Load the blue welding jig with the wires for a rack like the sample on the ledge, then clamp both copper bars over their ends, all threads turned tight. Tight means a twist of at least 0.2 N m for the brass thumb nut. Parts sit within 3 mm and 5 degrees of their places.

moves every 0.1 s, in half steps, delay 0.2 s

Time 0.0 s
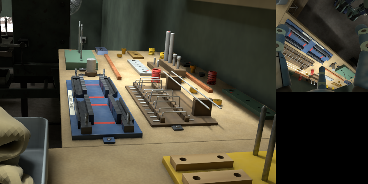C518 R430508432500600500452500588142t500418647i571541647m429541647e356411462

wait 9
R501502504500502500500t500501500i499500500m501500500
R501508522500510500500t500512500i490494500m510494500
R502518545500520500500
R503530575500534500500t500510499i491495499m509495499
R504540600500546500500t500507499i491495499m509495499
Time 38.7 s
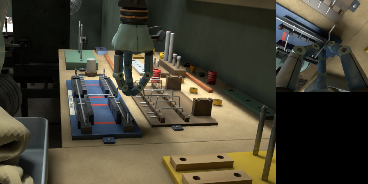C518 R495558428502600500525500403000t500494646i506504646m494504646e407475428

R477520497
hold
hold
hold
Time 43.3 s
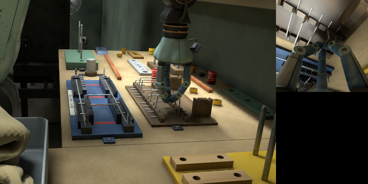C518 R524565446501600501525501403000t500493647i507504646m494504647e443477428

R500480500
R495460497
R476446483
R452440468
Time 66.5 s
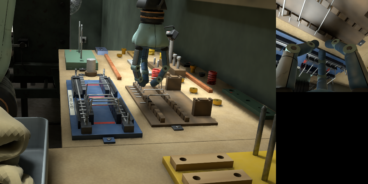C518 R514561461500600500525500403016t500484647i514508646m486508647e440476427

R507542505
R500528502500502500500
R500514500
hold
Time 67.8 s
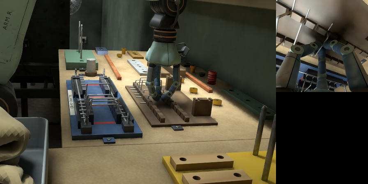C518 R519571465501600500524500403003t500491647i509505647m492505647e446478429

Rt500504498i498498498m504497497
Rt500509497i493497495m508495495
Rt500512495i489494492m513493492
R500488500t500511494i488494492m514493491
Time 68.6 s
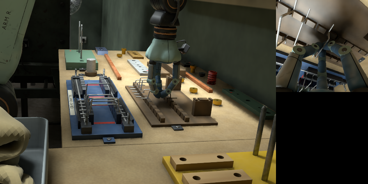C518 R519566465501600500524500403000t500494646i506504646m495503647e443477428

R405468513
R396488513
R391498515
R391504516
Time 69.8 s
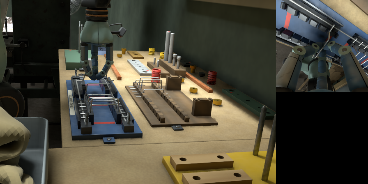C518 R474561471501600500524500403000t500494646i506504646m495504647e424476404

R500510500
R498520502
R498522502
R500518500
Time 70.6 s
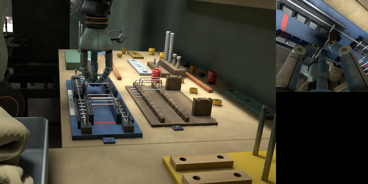C518 R474566472500600500524500403000t500494646i506504646m495504647e425476405

Ri489494493m513492492
Rt500505496i493496495m508495494
Rt500497499i501501499m498500498
Rt500491501i507504501m492504500
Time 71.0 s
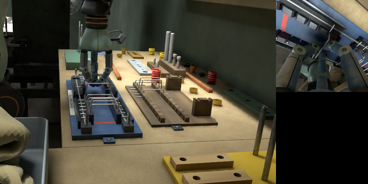C518 R474566472500600500524500403000t500494646i507504646m495504647e425476405

Rt500492501
Rm494504501
hold
Rt500499500
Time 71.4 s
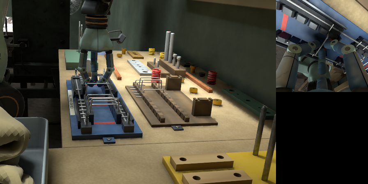C518 R474566472500600500524500403013t500485647i513507647m488507646e425476405

R500496500
R502478500
R511460502
R544458513
R579468525
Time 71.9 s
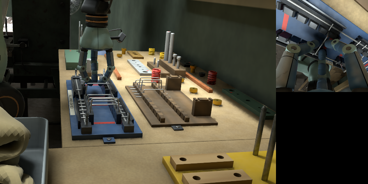C518 R474563472501600500524500403015t500484647i513508647m486508647e424476405

R602482532
R608494533
R608502533
R604508532
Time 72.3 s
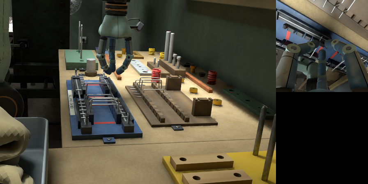C518 R492557477500600500524500403015t500484647i513508647m486508647e434475419

R585524524
R557538516
R529536510
R507528505
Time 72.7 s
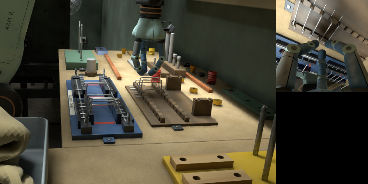C518 R512560483500600500524500403015t500484647i513508647m486508647e447478431

R500516500
hold
hold
hold
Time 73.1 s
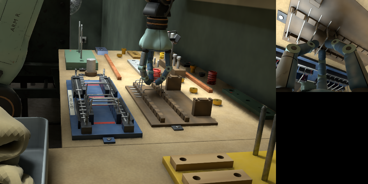C518 R515565484500600500524500403015t500484647i513508647m486508647e449479432

Rt500505500i495497500m504497500
hold
Rt500506500i495497500m504497500
Rt500506500i495497500m505497500
Rt500506500i495497500m505497500
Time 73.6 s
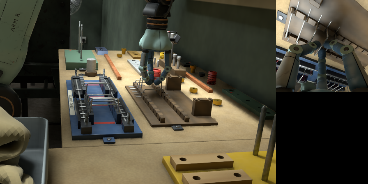C518 R515565484500600500524500403006t500489647i509505647m490506647e449479432

Rt500505499i495497499m505497499
Rt500504498i495497497m504498498
Rt500507496i490494494m509495495
Rt500511494i486492491m513493492
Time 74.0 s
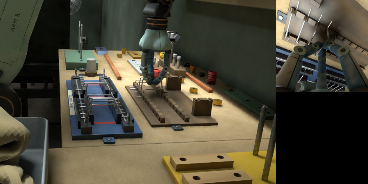C518 R515565484500600500524500403000t500493647i506504648m493504647e449479432

Rt500511494i486491491m514492491
R500490500
R500472498
R486454493i486492491
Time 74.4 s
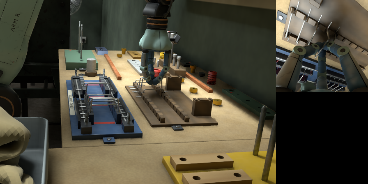C518 R515565484500600500524500403000t500494647i506503647m494504647e449479432

R461442482
R436448471
R420468463
R410486457
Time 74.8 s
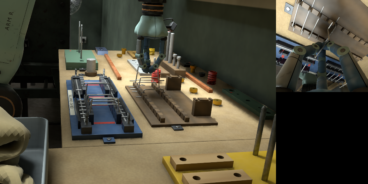C518 R507553480501600500524500403000t500494647i505503647m494503647e440476426

R404496454
R406502456
R411508459
R429514467
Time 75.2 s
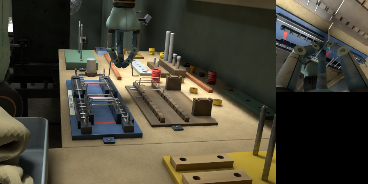C518 R486552471501600500524500403000t500494647i505503647m494503647e425475410

R456520479
R480520492
R493510497
R498502500500500502500
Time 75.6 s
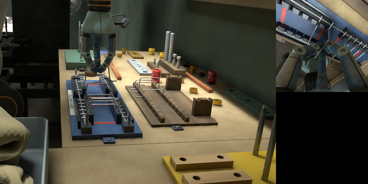C518 R476555466501600500524500403000t500494647i505503647m494503647e419476402

R500500500
hold
R500506502500498500500
R501514504
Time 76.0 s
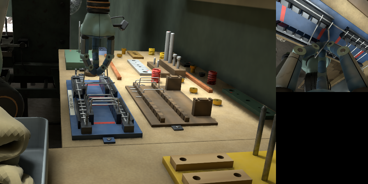C518 R475556466500600500524500403000t500494647i505503647m494503647e418476402

R501520504500498500500
R500520502
R500514500
hold
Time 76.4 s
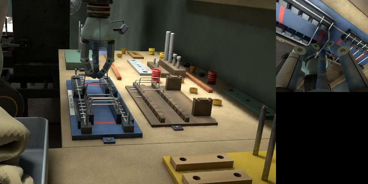C518 R475560466500600500526500403000t500494647i505503647m494503647e419476403

hold
R500500500
hold
Rt500509495i488493492m511494493
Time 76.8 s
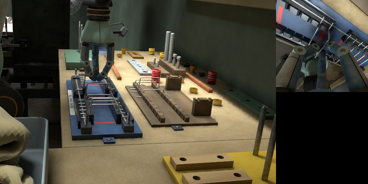C518 R475560466500600500526500403000t500494647i505503647m494503647e419476403

Rt500501498i496497496m504498497
Rt500493499i505503498m495503499
Rt500491500i508504500m493504500
hold
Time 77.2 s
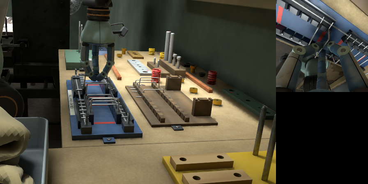C518 R475560466500600500526500403000t500491646i507504646m493504646e419476403

Ri505503501
hold
Rm499501500
R500490500
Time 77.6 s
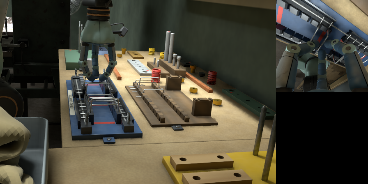C518 R475560466500600500526500403015t500484647i514508647m487507647e419476403

R502472500
R522466505
R557470516
R584482526
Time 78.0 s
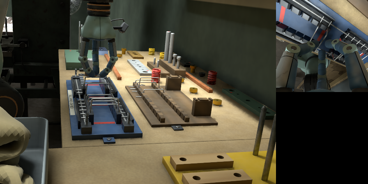C518 R477555466500600501526500403016t500484647i514508647m486508647e420476404

R597492529
R601500528
R600508527500502498500
R594524526
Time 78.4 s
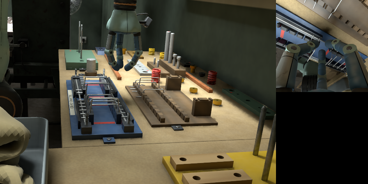C518 R497553472499600500526500403016t500484647i514508647m486508647e431475418

R581546525
R559560517
R531564509
R509554502
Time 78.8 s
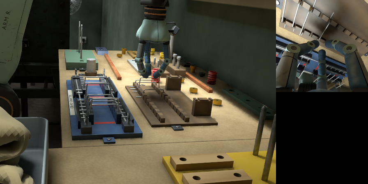C518 R515562477499600500525500403016t500484647i514508647m486508647e446478430

R502538500
R500522500
hold
R498502500
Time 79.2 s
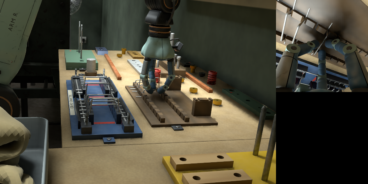C518 R516570477500600500525500403016t500484647i514508647m486508647e448479431

hold
R500500500
Rt500505500i496498500m504497500
hold
Rt500505500i496497500m504497500
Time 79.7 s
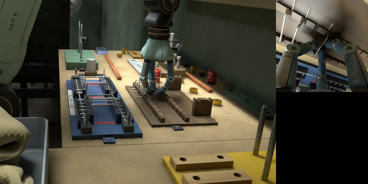C518 R516571477500600500525500403015t500484647i514508647m486508647e448479431

Rt500505500i495497500m505498500
Rt500505500i495497500m505498500
Rt500500499i495497500m505497500
Rt500502499i498499499m502499499
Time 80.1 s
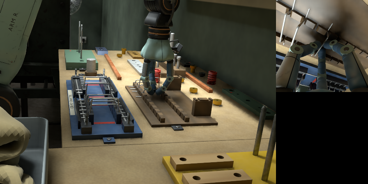C518 R516571477500600500525500403004t500490647i509505647m491505647e448479431

Rt500506497i494496496m506496496
Rt500511496i489494493m511494493
Rt500512495i487493492m513493492
R500490500
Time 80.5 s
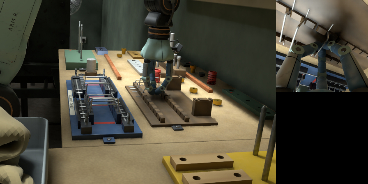C518 R516571477500600500525500403000t500492646i507503647m494504647e448479431

R500472500
R484452500
R457440500
R430448499
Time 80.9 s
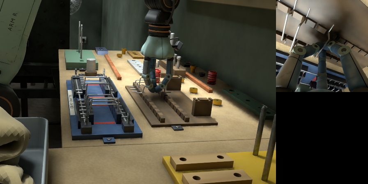C518 R516566477501600500525500403000t500494646i506504646m494504646e446478430

R410470500
R400486500
R393496500
R395502499
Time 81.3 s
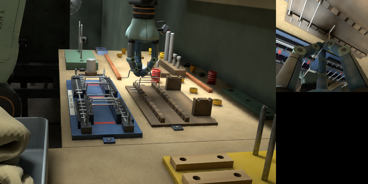C518 R499557477501600500525500403000t500494646i506504646m494504646e434475420

R399508498
R420516500
R451522499
R478520501
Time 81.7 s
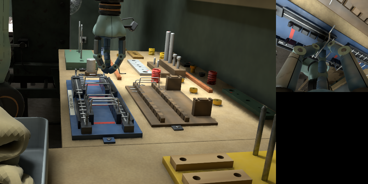C518 R477558477501600500525500403000t500494646i506504646m494504646e428476407

R490510502
hold
R500500500
hold
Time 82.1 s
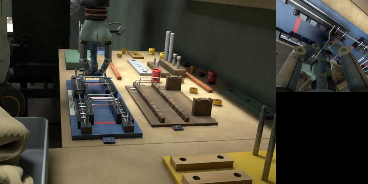C518 R472561477501600500525500403000t500494646i506504646m494504646e428476406

R500506500
R500516500500498500500
R500520500
R500520500
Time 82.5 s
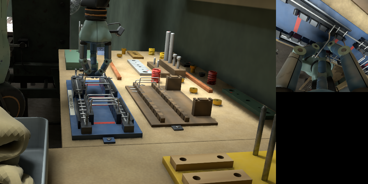C518 R472562477500600500525500403000t500494646i506504646m494504646e428476406

R500516500
hold
hold
hold
